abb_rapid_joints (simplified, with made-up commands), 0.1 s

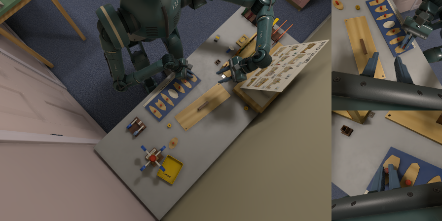R joints 23 19 -65 126 -162 78 21, 323 69 769, 37 53 -76, 82 -58 0, 10. L joints 82 49 -77 92 -58 83 -69, 451 138 932, -24 -59 -77, -93 37 0, 38. Torso joints 308. Base. Camera 614 -261 1827, -17 9 -98, 50 87 -1
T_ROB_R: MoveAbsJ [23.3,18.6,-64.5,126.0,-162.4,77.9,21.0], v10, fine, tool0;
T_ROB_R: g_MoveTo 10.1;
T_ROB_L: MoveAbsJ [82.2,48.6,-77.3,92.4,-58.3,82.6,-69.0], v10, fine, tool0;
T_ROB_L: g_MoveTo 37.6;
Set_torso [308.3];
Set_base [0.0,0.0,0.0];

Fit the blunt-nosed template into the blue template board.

T_ROB_R: MoveAbsJ [23.0,18.8,-64.7,125.6,-162.7,77.2,20.9], v30, fine, tool0;
T_ROB_R: g_MoveTo 0.0;
Set_base [-0.1,-0.3,0.0];
